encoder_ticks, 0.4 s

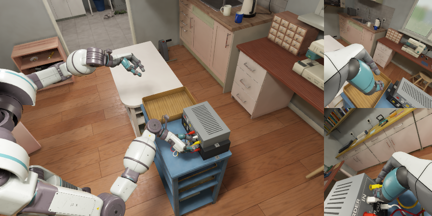R joints 41 8 -47 86 -35 -94 159, 799 -68 131, 89 0 -46, -8 -99 -15, 6, tips 20 40 153, 23 78 155, 9 54 83. L joints 41 59 -19 135 33 -86 112, 631 291 438, 56 -47 -68, -64 -77 0, 9, tips 21 -38 153, 23 -79 155, 9 -55 93. Torso joints 555. Base. Camera 455 -670 1113, 20 68 -71, 93 -35 -7
2520,2143,1514,3021,1650,982,3855,6,20,40,153,23,78,155,9,54,83,2509,2722,1835,3588,2422,1073,3320,9,21,-38,153,23,-79,155,9,-55,93,555,0,0,2048

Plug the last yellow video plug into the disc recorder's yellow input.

2498,2192,1456,3038,1573,1053,3886,6,21,39,153,23,77,155,8,54,91,2510,2722,1835,3587,2421,1073,3320,9,21,-38,153,23,-79,155,9,-55,93,555,0,0,2048
